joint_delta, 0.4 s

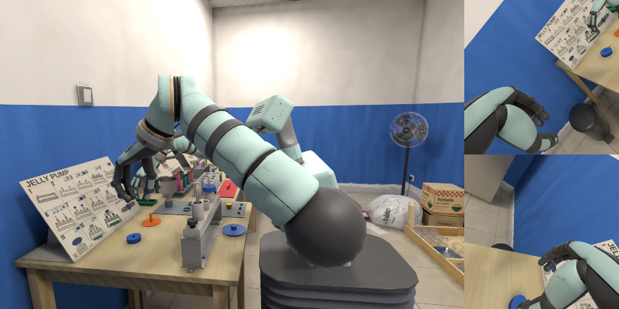R joints 110 36 -57 80 108 -88 44, 600 53 190, -1 0 -100, 64 77 -1, 60, tips 12 3 105, 18 75 105, 3 76 105. L joints 110 117 -52 112 141 -104 56, 436 389 309, 0 1 -100, -100 9 0, 20, tips 12 -23 104, 17 -56 106, 3 -55 105. Torso joints 119. Base. Camera 190 803 467, 15 -97 -18, -99 -15 -2

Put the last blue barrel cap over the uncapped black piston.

R408448505376411593340499t500500500i501500500m500500500 L500501500500501500500499t500500500m500499500
